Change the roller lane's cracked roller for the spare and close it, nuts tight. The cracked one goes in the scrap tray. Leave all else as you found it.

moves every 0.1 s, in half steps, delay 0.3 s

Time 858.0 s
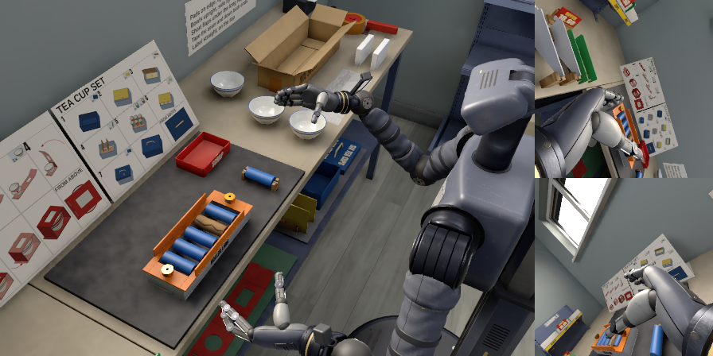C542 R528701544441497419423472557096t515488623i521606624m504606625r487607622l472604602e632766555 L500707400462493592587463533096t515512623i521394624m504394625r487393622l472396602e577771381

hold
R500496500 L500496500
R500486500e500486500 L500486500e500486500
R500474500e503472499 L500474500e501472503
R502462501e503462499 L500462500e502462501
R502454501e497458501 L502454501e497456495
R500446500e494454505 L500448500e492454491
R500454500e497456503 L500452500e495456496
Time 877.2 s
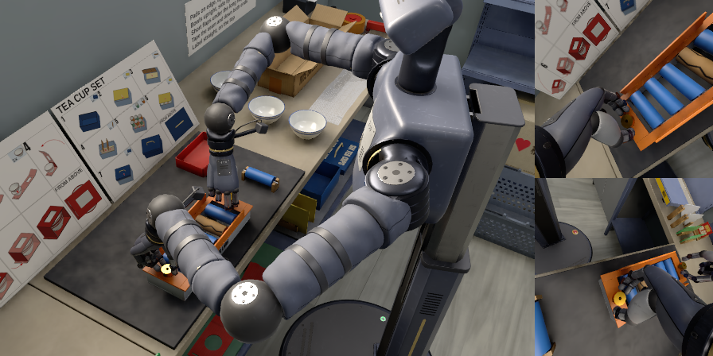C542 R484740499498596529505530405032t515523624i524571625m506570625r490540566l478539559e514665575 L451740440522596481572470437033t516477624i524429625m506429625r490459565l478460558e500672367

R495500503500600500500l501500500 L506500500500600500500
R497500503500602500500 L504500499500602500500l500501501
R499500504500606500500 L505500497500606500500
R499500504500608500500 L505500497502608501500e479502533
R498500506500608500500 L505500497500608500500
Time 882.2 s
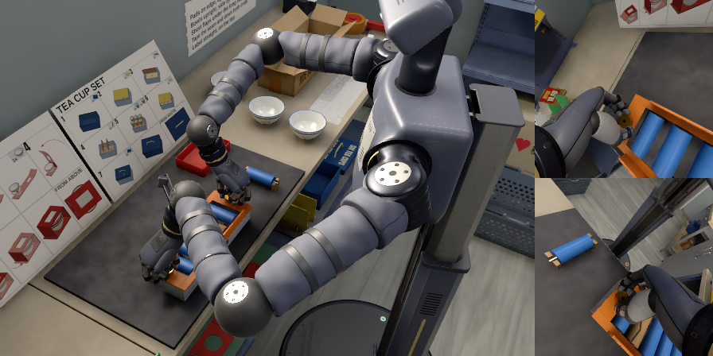C542 R485742499479598502597521487020t515529624i524565625m507565624r489543556l478542551e508668564 L451742440516598513577479560020t515472624i523437625m505436626r490457556l478458551e497679374

R497500501504400501500 L506500500498400499500e478490537
R499500502504444501500 L504498501498444499500
R500498500502482501500 Lt499484496m500510496
hold
hold
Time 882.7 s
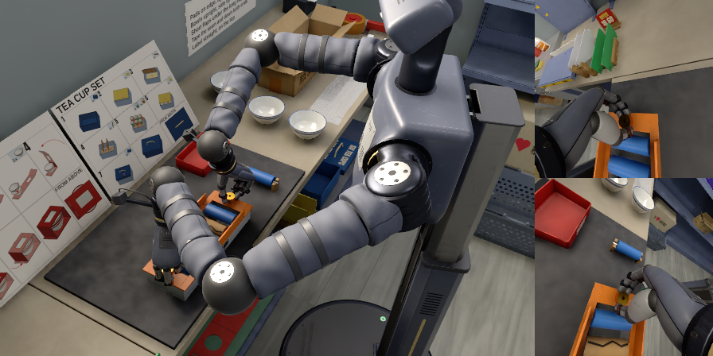C542 R485742499486598484564521574020t514530624i524565625m506565625r489543556l478542551e504664554 L451742439498598520491480598020t515472624i523438625m505436626r490457556l478458551e491683387

R502500501500506500500t500510498i499494499m500495499 L502500501502506501500t500490497i500504498m500506497
R503498499499518502500t500502500i500499500m500499500 L502498501503520499500t500498500i500501500m500502500
R503496499497554503500t500499500i500501500m500501500 L498496499504556499500t500501500i500499500m500499500
R505496497496590505500t501498500i500503500m500502500e510510528 L496494501508592500500t499502500i499498500m500497500e514472456
R506494495496606507500t501497500i500504500m500503500 L496492501509606499500t499503500i500497500m500497500
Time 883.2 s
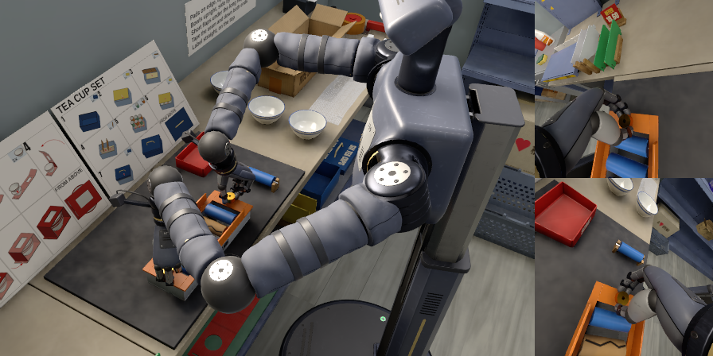C542 R485742500486598485566521572022t514529624i524565625m507566625r489543556l478542551e504664554 L452742439500598521494479598021t515473624i524437625m506436625r490457556l478458551e490682387

R504494495498608508500 L497492501508608496500t499504500i500495500m500495500r500500501l500500501
R501494496500608508500e517502539 L497496501506608495500i500495500r500502504l501502503e523478453
R499494496500608506500t500498500r500498503l500499501 L494496505506608495500t500501500i500497500r500501503l501503504
R499498496499608504500m500501500r500498506l501498505e518498537 L496496505503608497500r500502506l500501503
R499500496499608502500t501498500r500499505l501499504 L501498504501608498500m501500500r500500504l500500502
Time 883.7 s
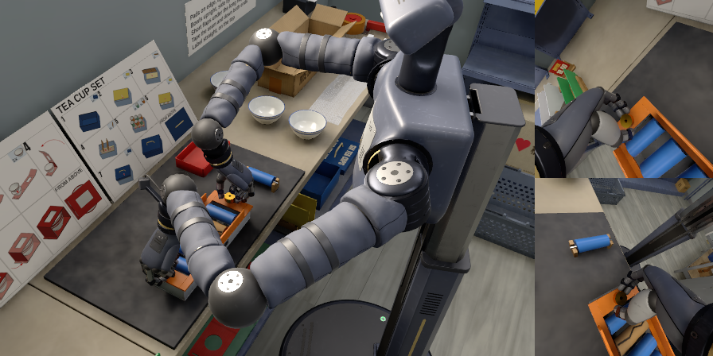C542 R485740499472596504595528487029t514525624i524570625m507569625r489543556l478542551e508667563 L451740439522596517576472559032t514477625i524431625m506430626r490458557l478459552e495676374

R497498497500606500500l501498504 L503498505500608500500r500500504l500500502e513484479
R497500497500606500500r500500502l501499504 L501500504502608501500t501500500r500500502
R496500499500606500500l500499504e518484531 L501500504502606501500r500500502l500500502
R496500501498604499500r500500502l500500502 L503500503500604500500
R496500501498602499500r500500502l500500501 L505500504500602500500r500500502l500500502
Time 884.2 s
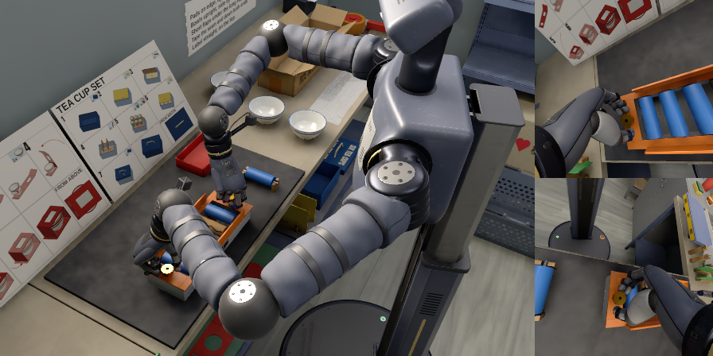C542 R485740499488595528537530412032t515523624i524570626m507570625r490541562l479539557e513666573 L451740440528595489589470465033t515477625i524430625m507429626r490459564l478460556e499672368

R496498501500600500500r500500502 L505500504502600501500r500501501
R495498503500598500500r500500502 L504500501502598501500l501500501
R497500501500598500500 L504500499500598500500e482500524
R497502503500602500500 L506500500500602500500l501501501
R496500505500606500500 L505498497500606500500
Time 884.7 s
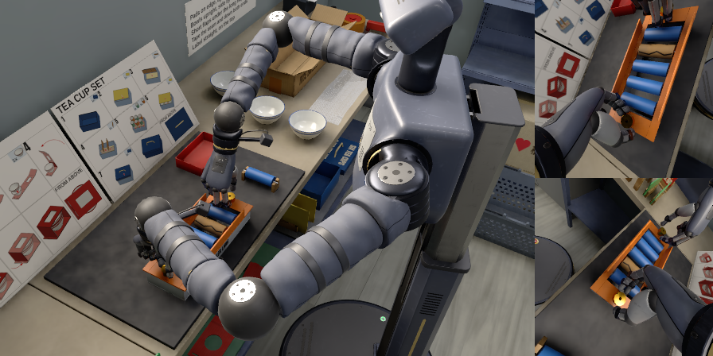C542 R484740499513596526456530415032t515523624i524570626m507570625r490541565l478539559e515663578 L451740440510596472530471409033t515477625i524430625m507429626r490460566l478460559e499672369

R499500504500608500500 L505500497500608500500
R499500504500608500500 L505500497502608501500e479496533
R501500504500608500500 L504502495500608500500
R503500505500608500500 L502500494500610500500
R503502505501608503500e481526461 L502502494501610496500
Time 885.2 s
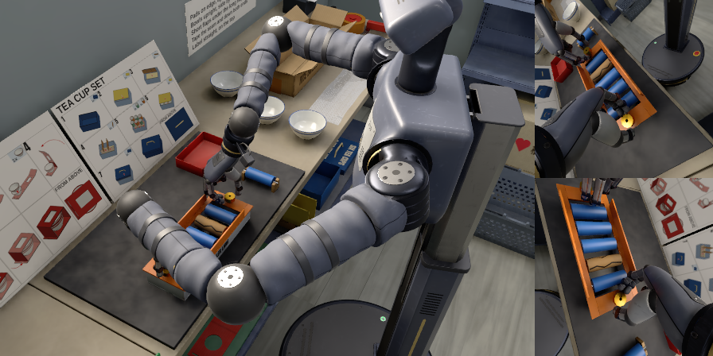C542 R484740499529596503405530491032t515523624i524570626m507570625r490541566l478539559e515666577 L452740440482596477440471426033t515477625i524430625m507429626r490460566l479461560e494674376

R506506502505608506500 L499504496500608494500
R506508500508610507500e479532447 L497508497499608491500e482492538
R506510500511610504500e480530443 L495508496497608489500e482488538
R504506499508584502500e485518455 L497506497497582491500
R503502499504538501500 L500504500497538497500
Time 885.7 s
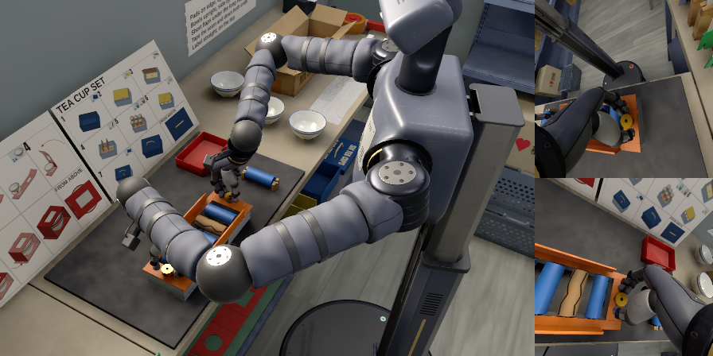C542 R484741500512597478452525584032t515523624i524570626m507570625r490541566l478539559e510676565 L452741440476597506406475525033t515477625i524430625m507429626r490460566l479461560e488672387

hold
L500500500500500500500
hold
R498500499500500500500
hold
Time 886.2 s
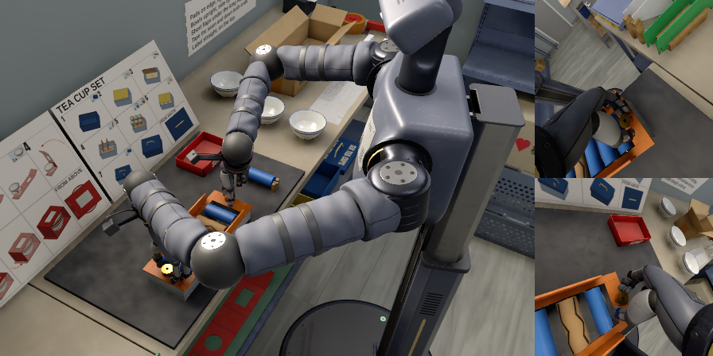C542 R485742500503598479487521597032t515523624i524570626m507570625r490541566l478539559e508678560 L452742440483598512422480559033t515477625i524430625m507430626r490460566l479461560e486671391

R500500500
L499500502
Li500499500
L501500503
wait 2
Rt500504500i500495500m500496500 L500500500t500495500i500504500m500505500
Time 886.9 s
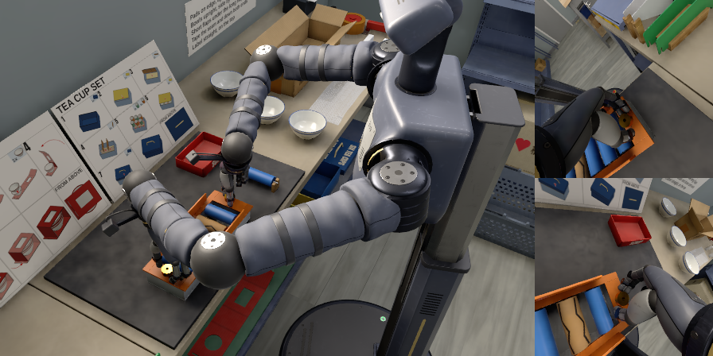C542 R484742499503598479486521597032t515523624i524570626m507570625r490541566l478539559e508678560 L452742440484598512421480558033t515477625i524430625m507430626r490460566l479461560e486671391

R500500500500498500500t500505500m500495500 L500500500500498500500t500494500m500506500
R500500500500496500500t500505500i500494500m500495500 L500500500500496500500t500494500i500505500m500506500
Rt500504500i499494500m499500500 Lt500495500i500505500m500501500
R500500500500498500500t500502499i499498499m500498499 L500498500500498500500t500497499i500501500m500503499
R500500500500494500500t500508498i499496498m500495498r500500499l501501499 L500500500500494500500t500491497i499504498m499506497r500500498l500499498
R500500500500478500500t501509497m500494498r500500497l501501497 L500500500500478500500t501488496i499505498m499508497r500500497l501500497
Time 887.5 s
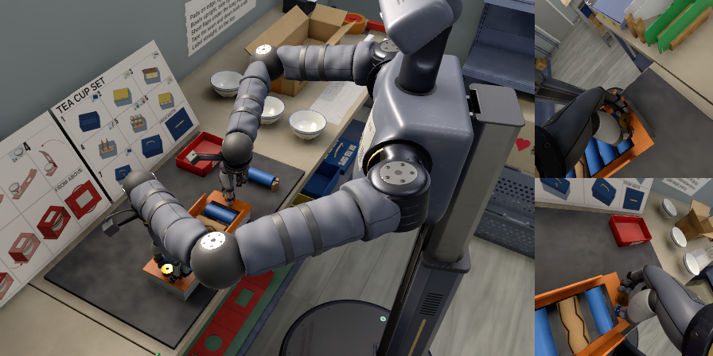C542 R484742500503598480485521597024t515527624i524566626m507567626r490541566l478539559e508678560 L452742440483598512421480557024t515472625i524433625m507434626r490460566l479461560e486672391

R500500500500458500500t501511497i499495498 L501498503500458500500r500500497l501500497
R498498499500428500500i499495499m500494498r500500497l501500497e504470522 L501498503500428500500t502488497i499506499m500506498r500500497l501500497
R497498497500400500500t499511497r500500497 L501498503499400502500r500500497
R497498497500388500500l500500498e515460545 L501498504499388502500r500500497l500500498e515506467
R499498497500386500500r500501497l500500498 L501498504502386501500t502486496i499507498m500507498r500500497l500500498
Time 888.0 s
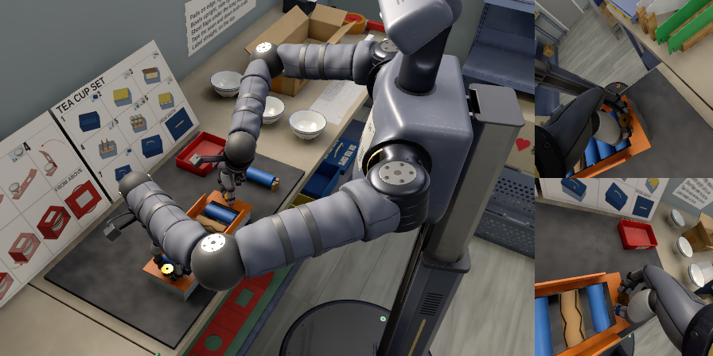C542 R484742500507598480468521593021t516529624i524564625m506566625r490541563l479540557e508676561 L452742440482598509412480542021t515470624i524434625m506436625r490460563l479461557e486673391

R499498497500386500500t499513497i500496499m500494498l500500498e524466550 L501498504502386501500t502484495i499508497m500507497l500500498
R501498498500386500500t499515496i499495499m500493498r500501497l500501498e526462550 L499498504500386500500r500499498l500499498
R501498498498388499500t499516495l500501498 L499498504500390500500m500507497r500499498e529494448
R501498498498392499500t498516495i499495498r500501498 L499498504500392500500t503483495i498508498l500499499
R500500500497402501500l500501499 L497498503500400500500r499499499l500499499
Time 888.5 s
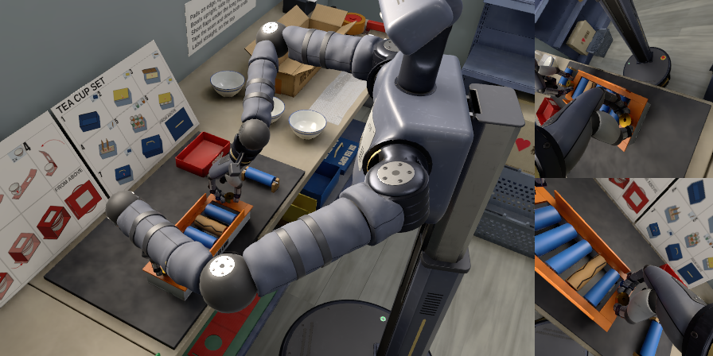C542 R484742499521598497404521520020t516529624i524562625m506565625r490541559l479540553e512666573 L452742440483598488419479445020t515471624i524435625m506437625r490460559l479461553e491675381

R498500499498412499500e501456503 L499498504500410500500e513498477
R498498499500416500500 L499498504499416502500
R498498499500420500500 L497498501499420502500i499507498r500498499l500499499e519482472
R498498499498424499500 L497498501500424500500
R498498499498424499500e498528499 L497498501500424500500
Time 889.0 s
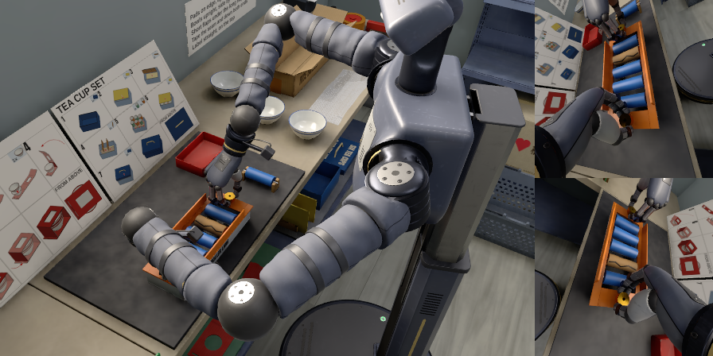C542 R485742499515598515431521431019t517529624i523562625m507565625r490542557l478541551e516657579 L451742440501598479501479402020t514471624i523435625m506437625r490459557l478459552e499674369

R498498499500418500500t496516495r500501499e501570503 L497498501499418502500e504498495
R498498499501412498500e497580495 L497498501497412501500e504512499
R498500499499404497500 L497498501498404499500
R498500499499400497500 L498498499500398500500
R500498500500396500500e473514454 L498498499499394502500
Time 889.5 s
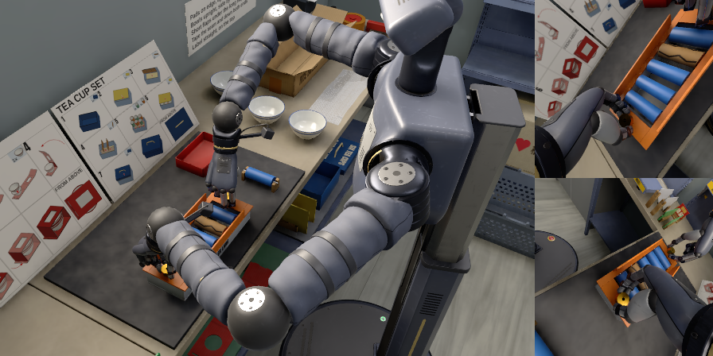C542 R485742499500598522498522402020t517529624i524562625m507565625r490543556l478541551e516661578 L451742440515598485568479430020t514471624i523435625m506437625r490457556l478458551e502672364

R500498500500390500500 L498498499497390501500e471514539
R498500499501386498500e468496442 L498498499498388499500t506483495
R498498499501384498500t495515495m499493497 L498498499498386499500
R498498499502384501500 L501496498498386499500
R498498499502386501500e479484452 L500494500498386499500e473522559
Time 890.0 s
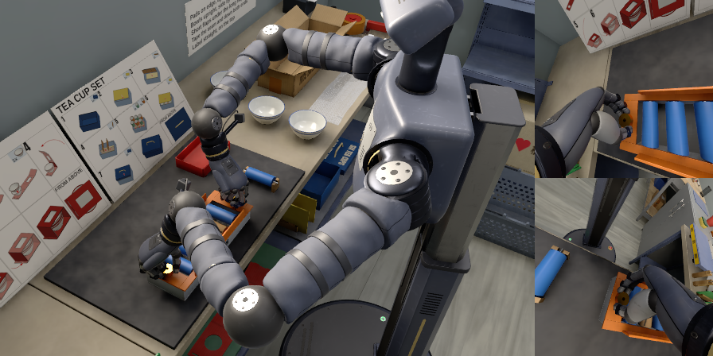C542 R485742500482598512580521444020t517529624i524563625m507565625r490543556l478541551e511669569 L452742440521598505596479518020t513470624i523435625m506436625r490457556l478458551e500677369

R499494497503386499500 L502494501496386499500e473514559
R499492497503386499500 L502492501498386499500e474498550
R501492498501412498500 L500490500498412499500e480492536
R503492497500458500500 L500490500498458499500e490492518
hold
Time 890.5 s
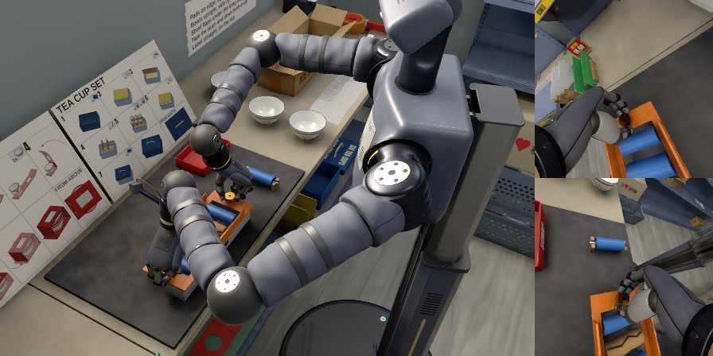C542 R484742500482598488581521555020t515530624i524563625m506566625r490543556l478541551e504665555 L452742440504598521518479596020t514470624i523434625m506436625r490457556l478458551e491683385

hold
hold
R505496497500506500500t498507498i500497499m500495498 L498496499500506500500t502492498i499505499m500504499
R505500497500518500500t500499500i500499500m500499500 L498498499500518500500t499500500i500501500m500501500
R506498495497556503500t500499500i500502500m500501500 L496496499504554501500t500502500i500499500m500499500
